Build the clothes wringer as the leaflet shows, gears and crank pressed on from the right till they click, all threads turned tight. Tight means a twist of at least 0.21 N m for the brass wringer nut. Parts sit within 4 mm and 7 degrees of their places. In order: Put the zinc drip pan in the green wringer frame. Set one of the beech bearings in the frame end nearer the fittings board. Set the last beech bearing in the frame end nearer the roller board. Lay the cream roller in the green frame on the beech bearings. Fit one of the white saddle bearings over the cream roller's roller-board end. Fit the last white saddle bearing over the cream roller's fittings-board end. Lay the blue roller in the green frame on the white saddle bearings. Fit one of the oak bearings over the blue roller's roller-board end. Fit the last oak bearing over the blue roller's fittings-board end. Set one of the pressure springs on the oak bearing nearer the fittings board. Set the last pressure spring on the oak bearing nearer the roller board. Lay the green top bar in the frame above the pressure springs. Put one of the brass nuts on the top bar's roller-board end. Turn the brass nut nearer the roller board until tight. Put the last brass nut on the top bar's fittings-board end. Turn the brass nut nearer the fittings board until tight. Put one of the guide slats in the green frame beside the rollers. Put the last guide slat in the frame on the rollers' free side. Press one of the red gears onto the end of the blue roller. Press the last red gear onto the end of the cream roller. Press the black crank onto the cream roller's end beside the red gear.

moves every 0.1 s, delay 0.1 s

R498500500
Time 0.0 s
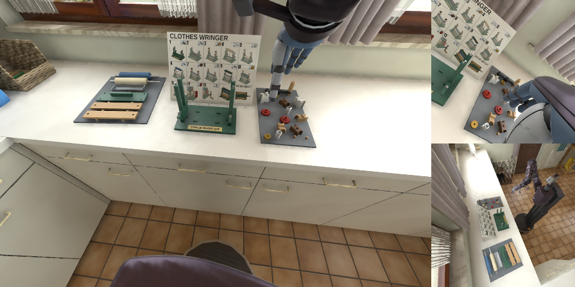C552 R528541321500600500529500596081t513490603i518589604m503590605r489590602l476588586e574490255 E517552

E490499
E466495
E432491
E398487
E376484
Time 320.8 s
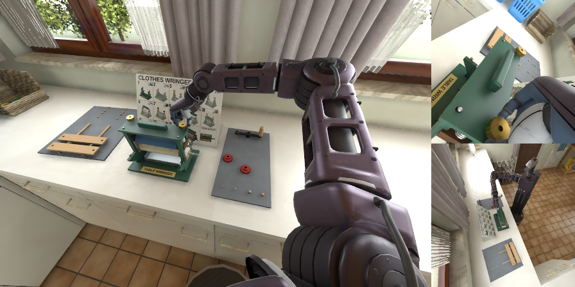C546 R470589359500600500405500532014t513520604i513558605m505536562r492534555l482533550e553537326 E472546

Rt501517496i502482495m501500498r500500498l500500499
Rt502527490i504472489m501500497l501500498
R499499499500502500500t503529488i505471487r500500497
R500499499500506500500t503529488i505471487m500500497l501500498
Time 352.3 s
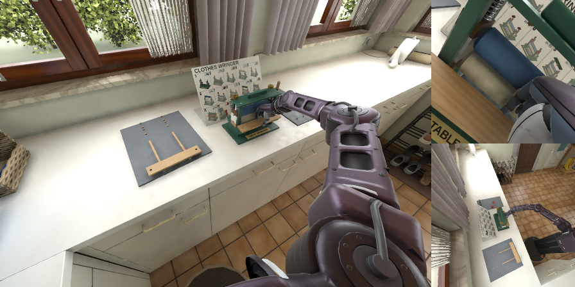C546 R555619403494600507453491588026t512513604i513565605m505537553r492536547l482535543e575558317 E472546

Rt500496500i501503500
Rt500495500i501504500
hold
R499497498i500501500m500500502r500500501l500500501
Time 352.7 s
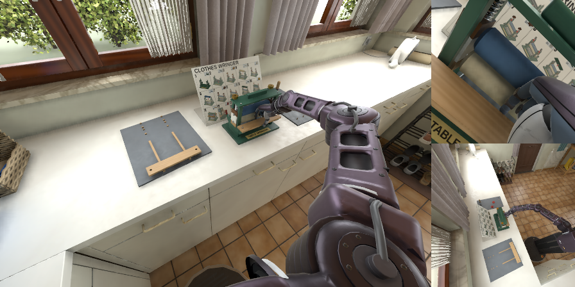C546 R554619403494600507452491587033t513508604i514569605m505537553r492536547l482535543e575558317 E472546

R501487496t500499500i499500500m500500505r500497503l501498504
R503475492t500501500m500499506r500498505l500499503
R506463485i499500500m500499506r500499503l500499504
R507456482i499500500m500500504r500500502l500499503
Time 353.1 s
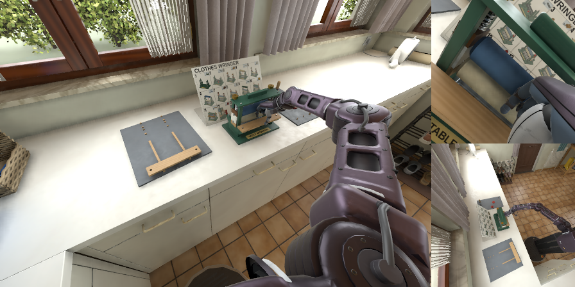C546 R556611400494600507452491587033t513508604i513570605m505536559r492534551l482534546e579554314 E472546

R506446486t500501500m500500503r500500502
R502439493l501499502
R499435498r500500502
R498437499r500500502e497480499
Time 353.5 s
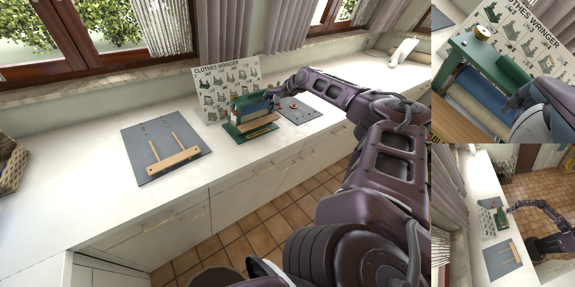C546 R557589397494600507452491587032t513509604i513570605m505536562r492534553l482532549e584548309 E472546

R498447499
R499462498r500500501
R499480498r500500501
R499492499
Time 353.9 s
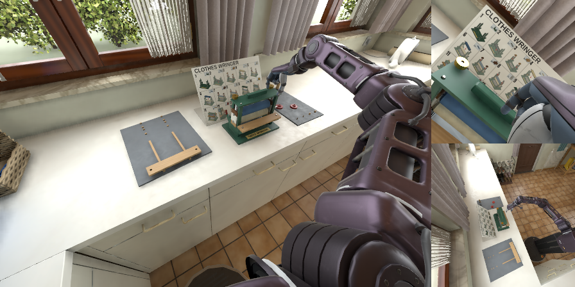C546 R557573397494600507452491587032t513509604i513570605m505536562r492533555l482532550e583542310 E472546

hold
hold
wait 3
R497500497501497499500
R491502495501492498500
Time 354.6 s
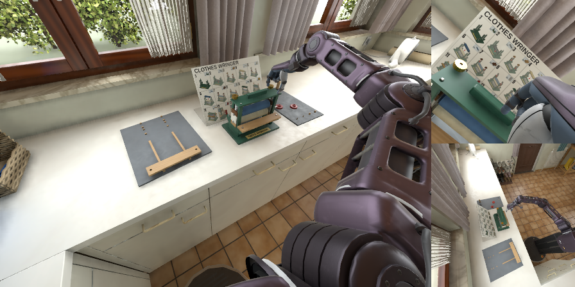C546 R557573397494600507452491587032t513509604i513570605m505536562r492533555l482532550e583542310 E472546

R483504490502485497500
R475505486503477495500
R469506481505469494500
R463506476507462493500
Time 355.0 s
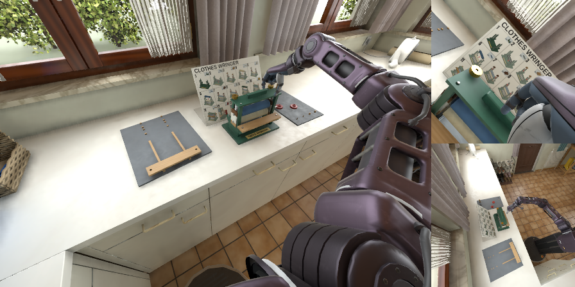C546 R552575394497600508437492577032t513509604i513570605m505536562r492533555l482532550e583543310 E472546

R459507471509457494500
R456506466512452495500
R455504463515449498500
R455501460517447500500
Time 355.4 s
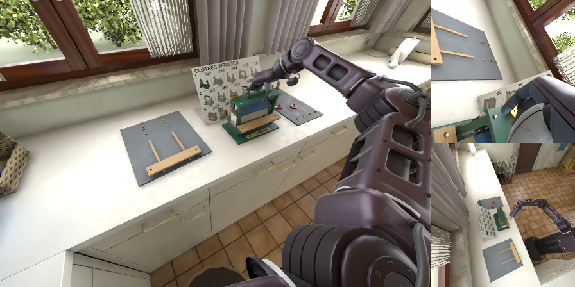C546 R535577383497598522403492522032t513509604i513570605m505536562r492533555l482532550e583546310 E472546

R457499458519448503500
R460497457520450506500
R465496458520453509500
R470494459519457510500
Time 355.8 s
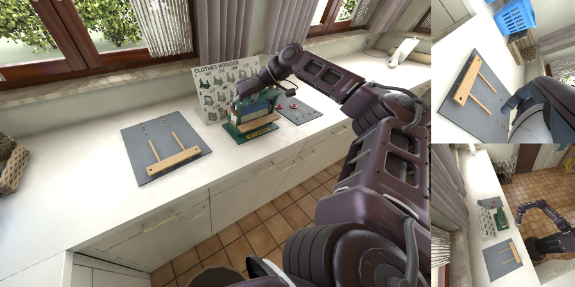C546 R518577368472589536412492453032t513509604i513570605m505536562r492533555l482532550e584549310 E472546

R475493464516463511500
R479493468514470510500
R484494475511477509500
R490496483507485506500
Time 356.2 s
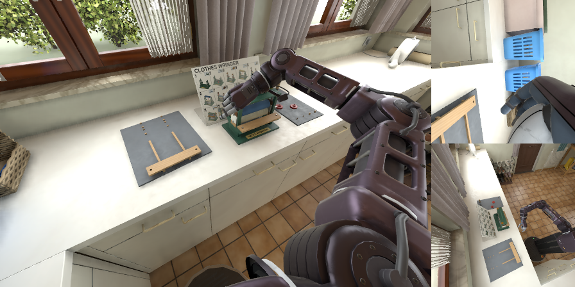C546 R508574354444575535444497417032t513509604i513570605m505536562r492533555l482532550e584550310 E472546

R495497491503492504500
hold
hold
hold
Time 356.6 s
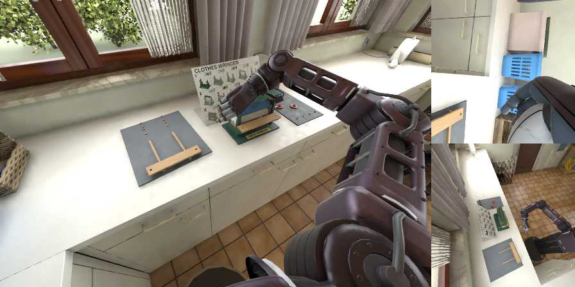C546 R506573351437571532453498412032t513509604i513570605m505536562r492533555l482532550e584551310 E472546

hold
hold
R499500499
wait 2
B500499502
B499495507
B498489516
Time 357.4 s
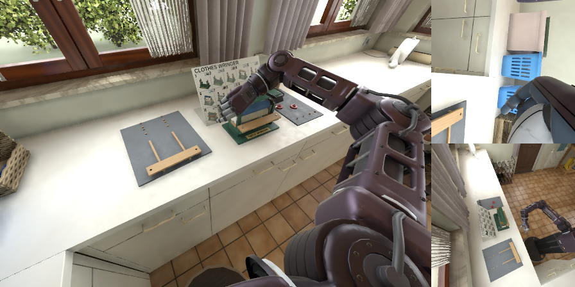C546 R506573351437571532453498412032t513509604i513570605m505536562r492533555l482532550e584551310 E472546

B497483527
B496477537
B495471545
R499500499 B495465553
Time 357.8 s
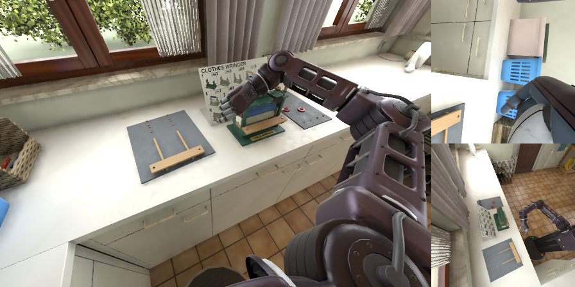C546 R506573352437571532453498412032t513509604i513570605m505536562r492533555l482532550e585551312 E472546

B494460560
B494456568
B493452573
B494450577
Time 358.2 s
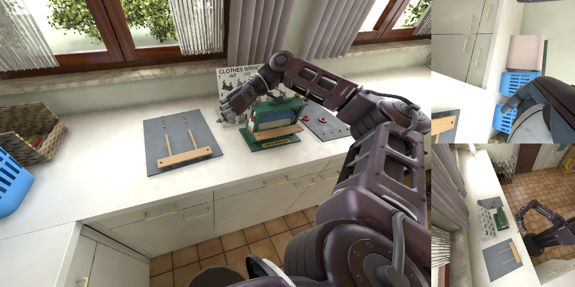C546 R506573352437571532453498412032t513509604i513570605m505536562r492533555l482532550e584551313 E472546

B493446582
B494446584
B493444586
B494444586
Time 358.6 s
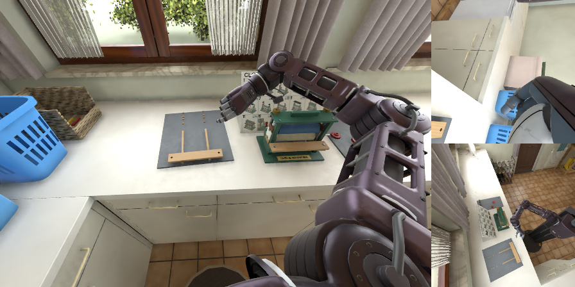C546 R506573351437571532453498412032t513509604i513570605m505536562r492533555l482532550e584551310 E472546

B493444586
B494446583
B493448581
B494451576
